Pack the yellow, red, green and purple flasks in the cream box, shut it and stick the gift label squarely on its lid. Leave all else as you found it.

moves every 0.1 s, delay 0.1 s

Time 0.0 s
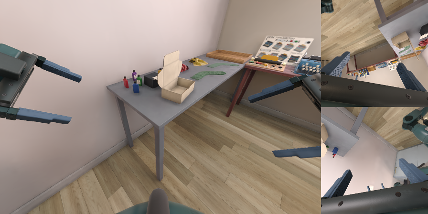C537 R553546292433568529500540408110e631564245 L449540309566565537486462591110e369554253 E499537

hold
R500498500 L500498500
R500494500e500494500 L500494500e500494500
R500488500e500488500 L500488500e500487499
R500482500e500482500 L500481500e500481500
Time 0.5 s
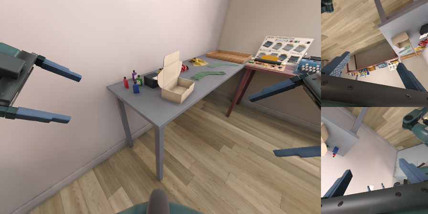C537 R553546292433568529500540408110e631564245 L449540309566565537486462591110e369555254 E499537

R500477500e501476500 L500477500e501480503
R500473500e502471499 L500474500e502478505
R500475500e501475500 L500476500e501478502
R500477500e500477500 L500477500e500477501
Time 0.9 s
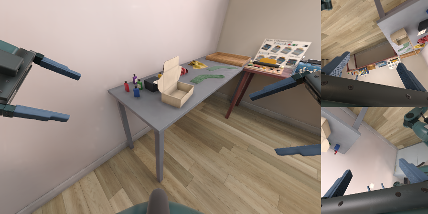C537 R553544292433568529500539408110e632563245 L449538309566565537486462591110e369555255 E499537

R500478500e500478500 L500478500e500478500
R500478500e500478500 L500478500e500478500
R500480500e499481500 L500480500e500479499
R500479500e500479500 L500478500e500477499
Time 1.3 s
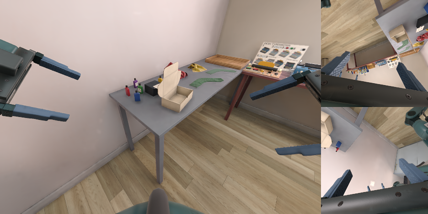C537 R553544292433568529500540408110e632562245 L449538309566565537486462591110e369555255 E499537

R500479500e500480500 L500479500e500478499
R500478500e500478500 L500478500e500478500
R500478500e500478500 L500478500e500478500
R500478500e500478500 L500478500e500478501
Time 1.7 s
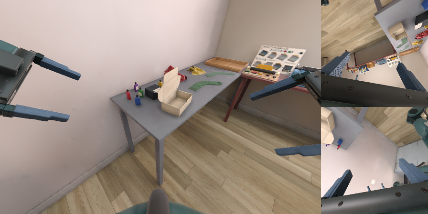C537 R553544292433568529500539408110e632563245 L449538309566565537486462591110e369555255 E499537

R500479500e500479500 L500479500e500479500
R500479500e500479500 L500479500e500479500
R500480500e499481500 L500480500e500479499
R500484500e498486501 L500484500e499479494
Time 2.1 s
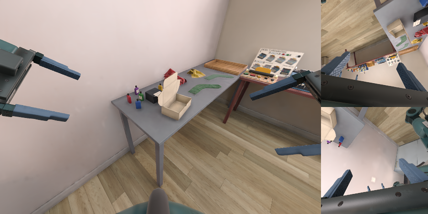C537 R553544292433568529500539408110e632562245 L449538309566565537486462591110e369555255 E499537

R500490500e497492501 L500490500e498484494
Le499493496
hold
hold
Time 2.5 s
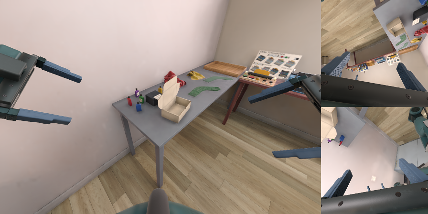C537 R553546292433568529500540408110e631564245 L449540309566565537486462591110e369554253 E499537

hold
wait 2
B501501495
B502503487
B503506477
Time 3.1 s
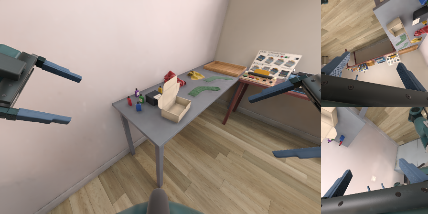C537 R553546292433568529500540408110e631564245 L449540309566565537486462591110e369554253 E499537

B504508468
B505511460
B506512452
B507514444
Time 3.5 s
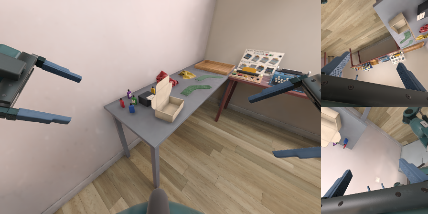C537 R553546292433568529500540408110e631564245 L449540309566565537486462591110e369554253 E499537

B508515438
B509517432
B510518427
B510520422
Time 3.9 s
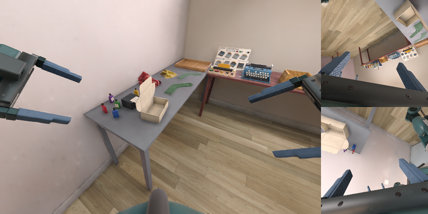C537 R553546292433568529500540408110e631564245 L449540309566565537486462591110e369554253 E499537

B511520419
B511521416
B512521415
B512521415
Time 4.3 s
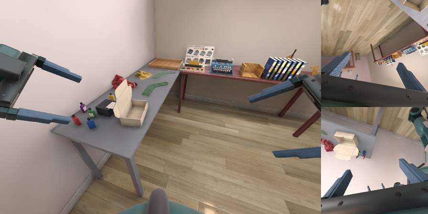C537 R553546292433568529500540408110e631564245 L449540309566565537486462591110e369554253 E499537

B512521416
B511521417
B511520420
B510519423
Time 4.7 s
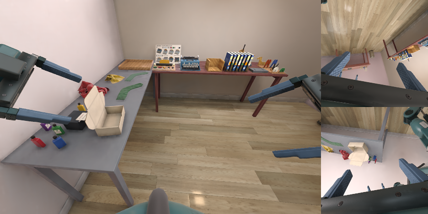C537 R553546292433568529500540408110e631564245 L449540309566565537486462591110e369554253 E499537

B510517428
B509516434
B508515440
B507514447
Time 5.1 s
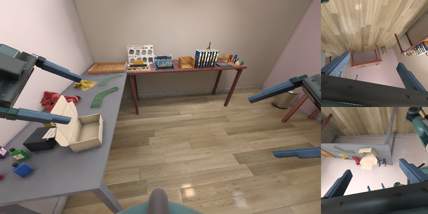C537 R553546292433568529500540408110e631564245 L449540309566565537486462591110e369554253 E499537

B506512454
B505509462
B503507471
B502505481
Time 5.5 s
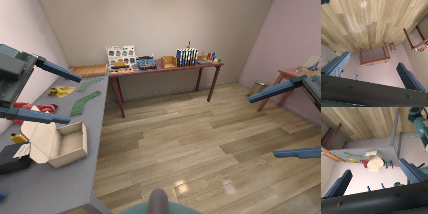C537 R553546292433568529500540408110e631564245 L449540309566565537486462591110e369554253 E499537

B501503490
L500500500 B500503493
B499509486
B498516475
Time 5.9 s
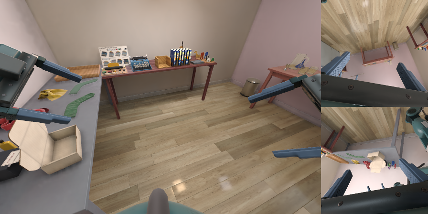C537 R553546292433568529500540408110e631564245 L449540309566565537486462591110e369554253 E499537

B497521469
B497518473
B498511484
hold
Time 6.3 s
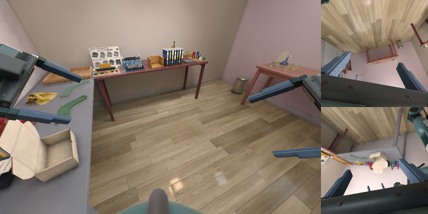C537 R553546292433568529500540408110e632564245 L449540309566565537486462591110e369555253 E499537

hold
hold
hold
hold
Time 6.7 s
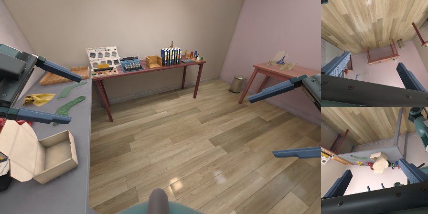C537 R553546292433568529500540408110e631564245 L449540309566565537486462591110e369554253 E499537

hold
E504500
E523502
E554506
E589510
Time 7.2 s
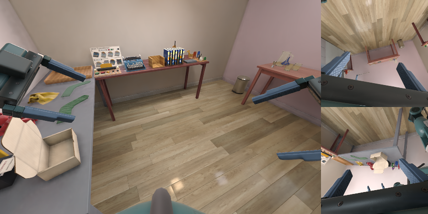C538 R556546290434568532496540408110e632564239 L452540311568565534490462592110e370554259 E502537

E617513
E630514
E625513
E603511
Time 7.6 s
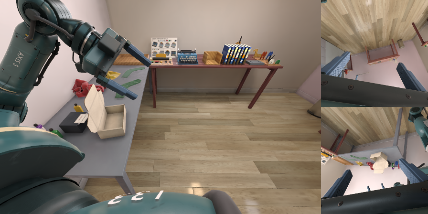C541 R578545258456568558455540420110e623563179 L495539324576565500533462586110e398553315 E529540

E568507
hold
hold
hold
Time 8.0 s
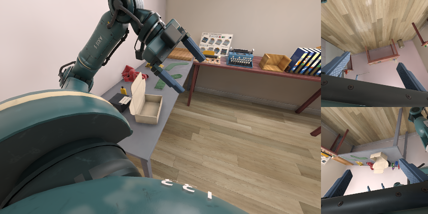C542 R583544234475568569434540436110e603562146 L523538321573565478557462573110e428553341 E545542

hold
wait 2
L496497493494503498460
L491492484487508497460
L484486473477514494460
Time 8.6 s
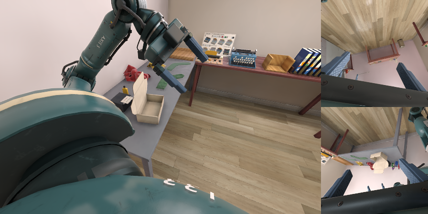C542 R583544233476568569433540437110e602562145 L524538320573564474558463573110e428553341 E546542

L479480464469518492500e503536493
L473476462462521490500
L469472464460522489500
L465470471458521489460
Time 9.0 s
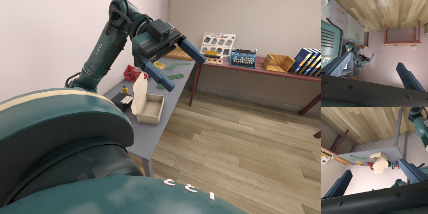C542 R583544233476568569433540437110e602562145 L515530307568537436572486568104e429566338 E546542

L462469479457520489467
L459469492456519489500
L457469504456517490500
L456470519457514491500
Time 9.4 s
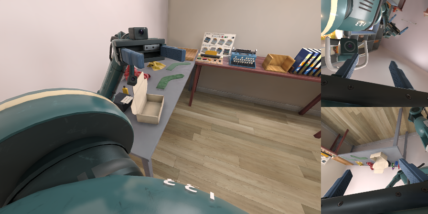C542 R583544233476568569433539437110e602562145 L500517298547480414588509547068e436591326 E546542

L455473530458512492500
L454478539459509493500
L454482543460508494500e497522457
L455488545463506494500e494516460
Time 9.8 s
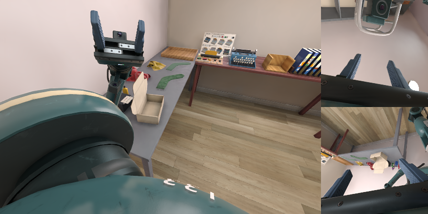C542 R583544233476568569433539437110e602562145 L482506310530429437595520522062e439606308 E546542

L457493546465505495500
L458499547467504495500
L458503547468503495500
L457507547469503495500
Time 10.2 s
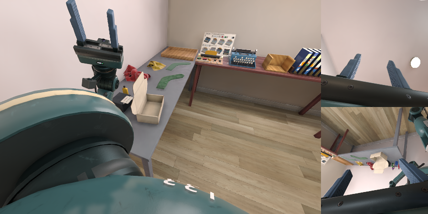C542 R583544233476568569433540437110e602562145 L464502329521405478598521505062e436611293 E546542

L456509546470503495500
L456512544471503495500
L455515542472503494500
L454518539472503493500
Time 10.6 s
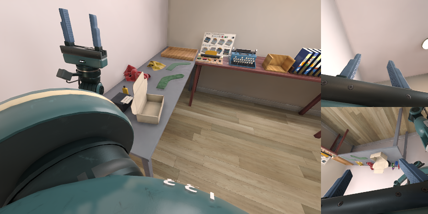C542 R583544233476568569433540437110e602562145 L446506348516403519599515494062e430610283 E546542

L453520537473503492500
L453522534473503491500
L452524532474504489500
L452527529474505487500
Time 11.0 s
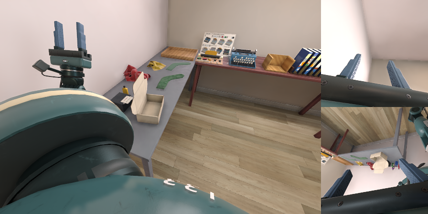C542 R583544233476568569433540437110e602562145 L427514363508417555599501486062e422606274 E546542

L452529526475505485500
L452532523475505483500
L453534521476505481500
L455537518477506478500
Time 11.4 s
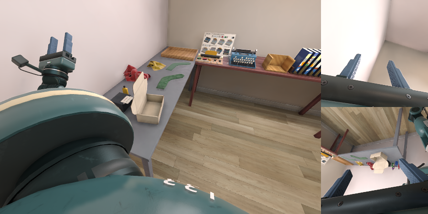C542 R583544233476568569433540437110e602562145 L407526375499441581595475483062e412599267 E546542

L456540515477506475500
L458544512478505472500
L460547509478504470500e488483494
L463550506479504467500e497496501
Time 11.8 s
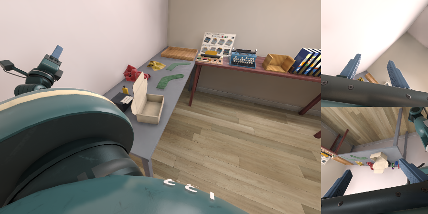C542 R583544233476568569433540437110e602562145 L388543382491473596579439490062e403588261 E546542

L467552503480503465500e503506509
L472554500481502463500
L476556497481500461500
L480557493482498459500
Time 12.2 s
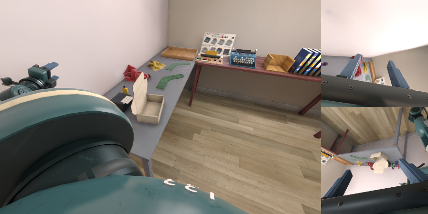C542 R583544233476568569433540437110e602562145 L374564383492508599540409510062e403588263 E546542

L484558491482497458500
L489559488481496457500
L493557486481495457500
L499554484481493457500
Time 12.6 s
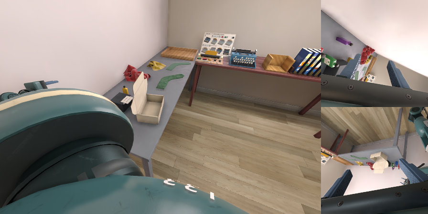C542 R583544233476568569433540437110e602562145 L367589380502537593481409536062e401586264 E546542

L504552483481493458500
L511549482481493458500
L517545482481494458500
L522544487482495461500
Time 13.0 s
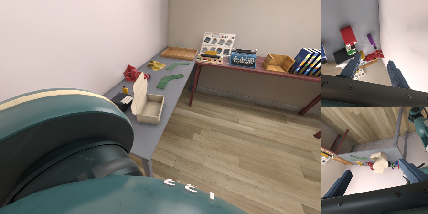C542 R583544233476568569433540437110e602562145 L368611373522554581431450552062e400585267 E546542

L524542495484495467500
L516528500490497480500
L506511500
L501501499499500499500
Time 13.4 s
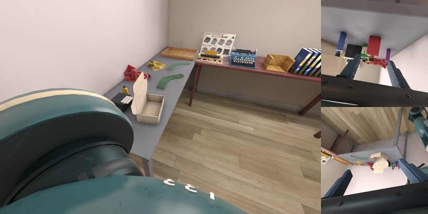C542 R583544233476568569433540437110e602562145 L377627369543556571415499553062e402587273 E546542

hold
hold
L503506506
L505510510
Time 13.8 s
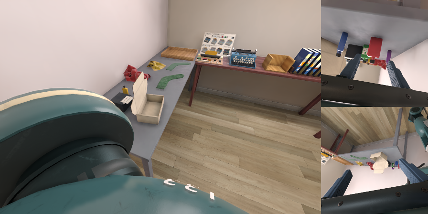C542 R583544233476568569433540437110e602562145 L377627369544556570415500553062e401587273 E546542

L505508508
hold
hold
hold
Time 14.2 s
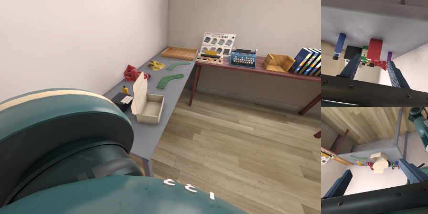C542 R583544233476568569433540437110e602562145 L379630372544556570415500553062e402588276 E546542

L503507505500499500500e500500502
L507514511500498500500
L513522519500497500500
L516526523500496500500
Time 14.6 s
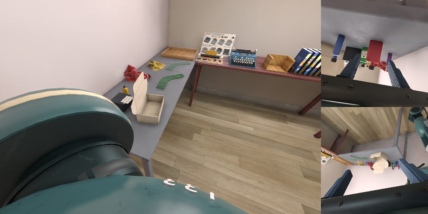C542 R583544233476568569433540437110e602562145 L380633374543556571414500552062e403589277 E546542

L514522522
L510515516
L505507509
hold
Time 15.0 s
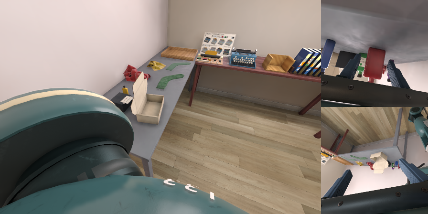C542 R583544233476568569433540437110e602562145 L386641382540556572413500549062e407593283 E546542

hold
L500500499500500500495
hold
L500500500500500500495
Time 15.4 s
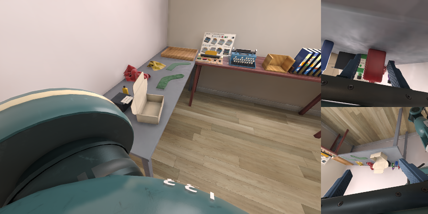C542 R583544233476568569433540437110e602562145 L386642383540556572413500549057e407593284 E546542

L500500500500500500495
hold
L500500500500500500495
hold
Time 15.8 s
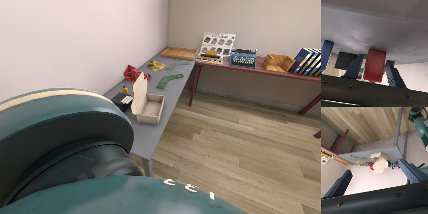C542 R583544233476568569433540437110e602562145 L386642383540556572413500549048e407593284 E546542

L500500500500500500495
hold
L500500500500500500495
hold
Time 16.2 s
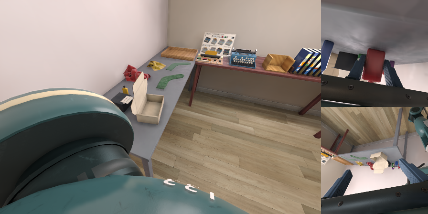C542 R583544233476568569433540437110e602562145 L386642383540556572413500549042e407593284 E546542

L500500500500500500495
hold
L500500500500500500504
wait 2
L500491500
L501481499500500499500
L507467492500501497500
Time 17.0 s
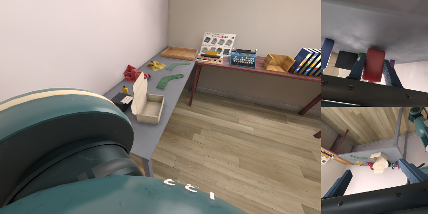C542 R583544233476568569433540437110e602562145 L386640383540556572413500549041e407593283 E546542

L515460483500502495500
L526464472499504491500
L535473463499506488500
L541481460499507488500
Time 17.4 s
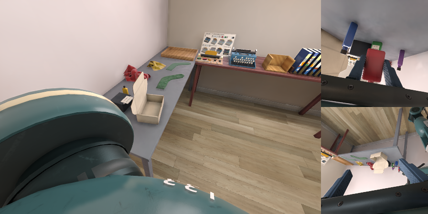C542 R583544233476568569433540437110e602562145 L394625374548553570415509552041e404591272 E546542

L544485461499507491500
L548489465499508497500
L552494468499510504500e508496466
L554498473499511509500
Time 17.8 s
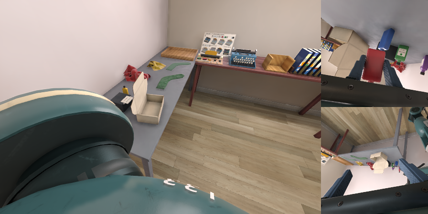C542 R583544233476568569433540437110e602562145 L413620359559550564421516560041e408592256 E546542

L555501476499512513500e510500477
L555504479499512516500e513506484
L555506482499512519500e508503489
L554507485499512521500
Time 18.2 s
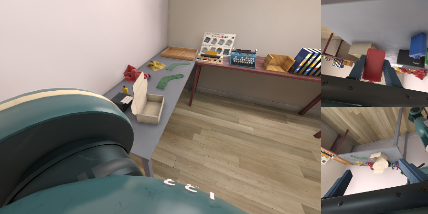C542 R583544233476568569433540437110e602562145 L435620348557563553430502572041e412592245 E546542

L554508487499513523500
L555507491499514524500
L554506497498515526500
L550504506496516528500
